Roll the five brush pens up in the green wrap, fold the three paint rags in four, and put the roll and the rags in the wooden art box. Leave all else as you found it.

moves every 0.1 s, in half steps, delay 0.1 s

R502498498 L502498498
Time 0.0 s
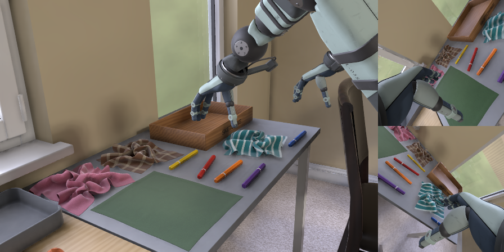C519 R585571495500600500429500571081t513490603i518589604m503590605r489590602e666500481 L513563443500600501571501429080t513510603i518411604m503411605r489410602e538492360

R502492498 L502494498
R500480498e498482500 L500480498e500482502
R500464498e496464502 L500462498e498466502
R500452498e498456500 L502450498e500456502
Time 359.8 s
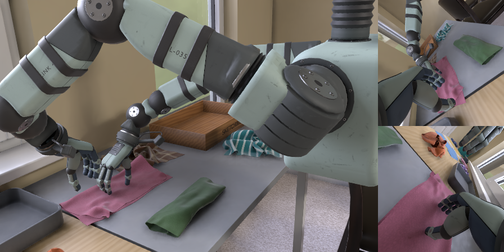C519 R446616463498600497434496425051t512508604i518571605m503571605r490572602e528539482 L440587421503600505458506410040t513487604i518434605m503434605r490434602e472501382

hold
hold
R504496498
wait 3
R504500500
R504504500
R504506500
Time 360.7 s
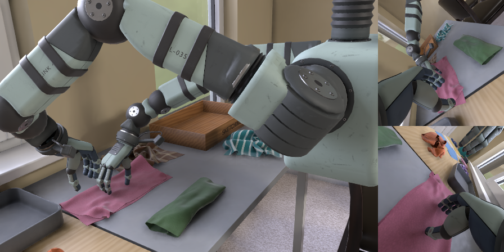C519 R446616463498600497434496425051t512508604i518571605m503571605r490572602e528539481 L440587421503600505458506410040t513487604i518434605m503434605r490434602e472501382

R504506500
R504506500
R504508500t500499500
R504510500 L502498500
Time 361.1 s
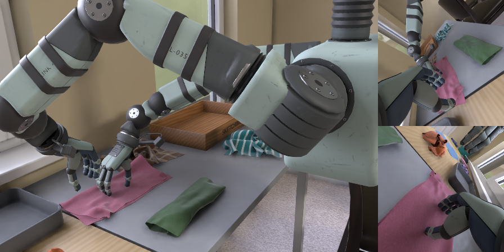C519 R446617463497600497433496425051t513507604i518571605m503571605r490572602e528540481 L440587421503600506458506410040t513487604i518434605m503434605r490434602e472501382

hold
hold
hold
Rt500503500i500499500m500499500r500497500
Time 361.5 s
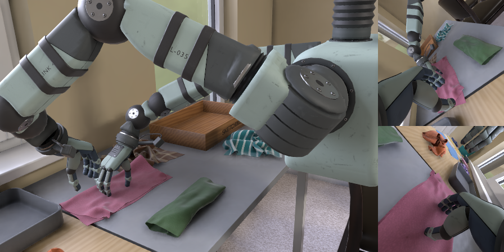C519 R446617463498600498434497425053t513506604i518571605m503571605r490572602e527541480 L440587421503600506458506410040t513487604i518434605m503434605r490434602e472501382

Rt500508500i500496500m500498500r500494500
Rt500512500i500494500m500497500
R506508500m500497500r500496500
Rt501513499i500495499m500496499r500497500
Rt501508499r500496500
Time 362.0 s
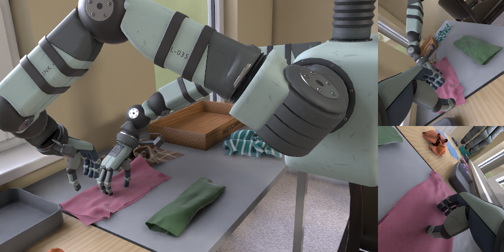C519 R446617463498600498433497425043t512512604i518566605m503569605r490566602e527540480 L440587421503600505458506410040t513487604i518434605m503434605r490434602e472501382

Ri500497500m500496500r500495500
R506506500t500501500
hold
R506506498t500498501i500501500m500500501r500501500
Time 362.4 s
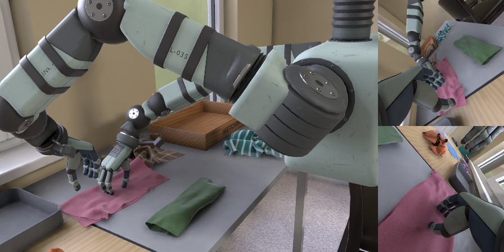C519 R446617463498600497433496425032t513519603i518563605m503564605r490561602e527540481 L440587421503600506458506410040t513487604i518434605m503434605r490434602e472501382

R506508498t500497501i500501500m500500501r500503500
R506508500t500497501
R506508500498500500500t500499501m500499500r500499500
Rt501504500i500497500m500498499r500495500
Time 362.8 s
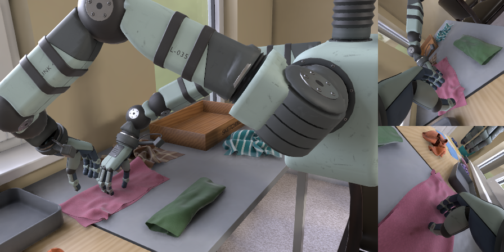C519 R446617463497600497434496425033t512518604i518563605m503564606r490563602e527540481 L440587421503600506458506410040t513487604i518434605m503434605r490434602e472501382

R506510502498500502500t501511498i500493499m500496498
Rt502518496i500489498m500494498
R506508498t502520494i500488497m500493498r500498500
Rt502515496i500491498m500494499r500497500
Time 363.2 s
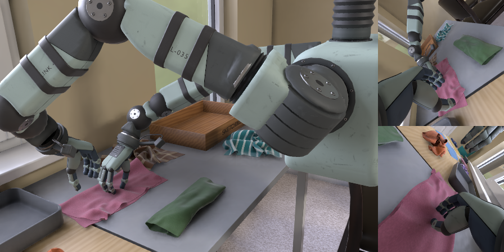C519 R446618463496600497433495425015t513530602i518556604m503559604r490558602e528541481 L440587421503600505458506410040t513487604i518434605m503434605r490434602e472501382

R506504500498500500500i500493499m500495500r500496500
R506506500t500503500i499496500r500496500
R506506500498500500500i499496500m500497501r500496500
R506508500t500500501r500496500
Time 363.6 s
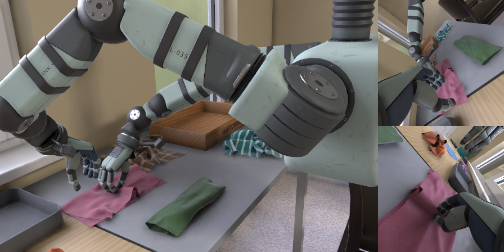C519 R446618463496600495434494425003t513537600i517551604m503554604r490553602e528541481 L440587421503600506458506410040t513487604i518434605m503434605r490434602e472501382

R506508502498500500500r500496500
Rt500499501i500498500
R506510502500500500500t501502500i500496500m500498500r500498500
R506510502500500500500r500498500
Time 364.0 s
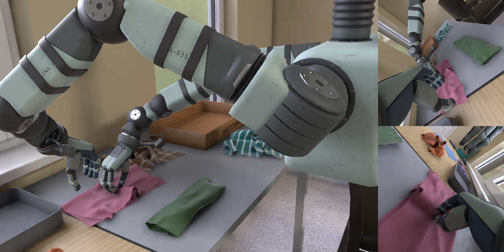C519 R446618463495600494434492425003t513536601i517550604m503553604r490550602e528542482 L440587421503600506458506410040t513487604i518434605m503434605r490434602e472501382

R508510502498500500500t501507498i500493498m500496499
Rt501508497i500493497r500498500
R506510502500500500500t502512495i500490496m500495498r500498500
R506508500500500500500
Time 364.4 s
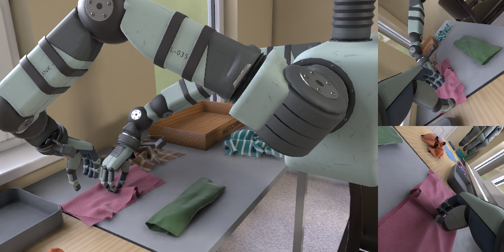C519 R446617463494600493434491425000t513537601i517550604m503551604r490548602e528542482 L440587421503600505458506410040t513487604i518434605m503434605r490434602e472501382

R508508500498500500500t502512494m501495498
Rt502513494i499489496
R506510500498500500500m500495498
Rr500499500
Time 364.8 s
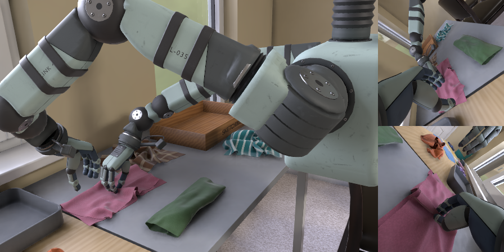C519 R446617463493599492434489426000t513538601i517550604m504550604r490547602e529542483 L440587421503600506458506410040t513487604i518434605m503434605r490434602e472501382

R508508500500500500500i500488496m500495498
hold
Rt502513494
R506510500m500495498
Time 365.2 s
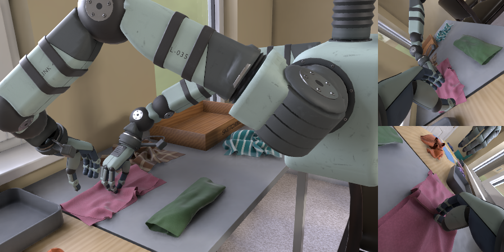C519 R446617463492599492434489426000t513538601i518550605m503550604r490546602e529542484 L440587421503600506458506410040t513487604i518434605m503434605r490434602e472501382

Rr500499500
hold
Rt502514494
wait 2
R506498500i499487495m501495498
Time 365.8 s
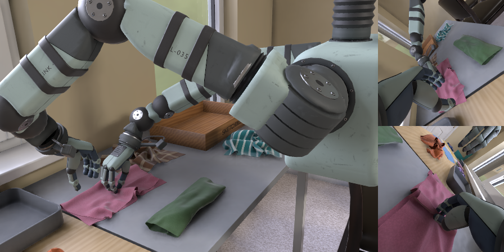C519 R446617463492599492434489426000t514538601i518550605m503549604r490546602e529542483 L440587421503600506458506410040t513487604i518434605m503434605r490434602e472501382

R508498500
R508490500
R510480498500500498500
R508472500t501514493
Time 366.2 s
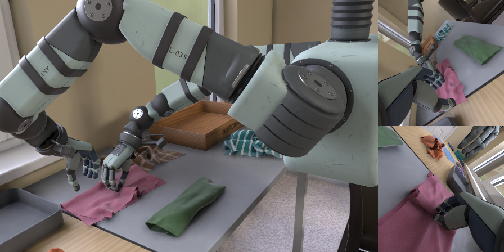C519 R447615463494599492434490425000t514538602i518550605m504549604r490545602e529539484 L439587421503600505458506410040t513487604i518434605m503434605r490434602e472501382

R508470500502498498500m500495498
R508470500
R506470500
R506472500r500499500
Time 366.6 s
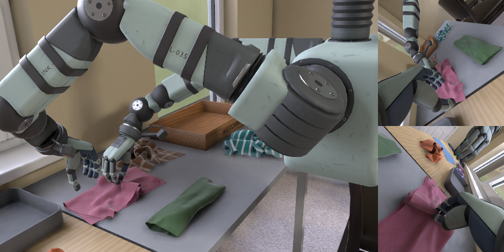C519 R448610463495600493435491425000t514538602i518550605m504548604r490545602e529534485 L439587421503600505458506410040t513487604i518434605m503434605r490434602e472501382

R508476500502498498500
R506480500
R504488498
R504492500
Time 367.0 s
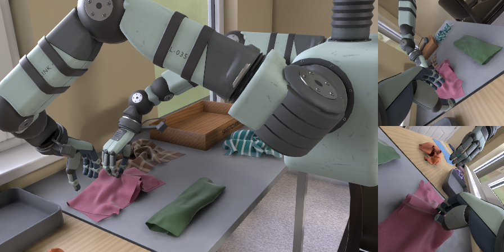C519 R448605463496600494435493424000t514538602i518550605m504548604r490545602e530529485 L439587421503600506458506410040t513487604i518434605m503434605r490434602e472501382

R504496500
hold
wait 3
R504500500
hold
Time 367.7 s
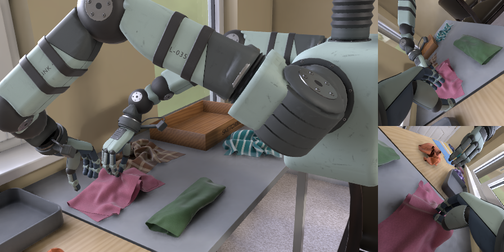C519 R448605463496600494435493424000t514538602i518550605m504548604r490544602e530529485 L439587421503600505458506410040t513487604i518434605m503434605r490434602e472501382

hold
hold
R504488500
R504478500
R504468500
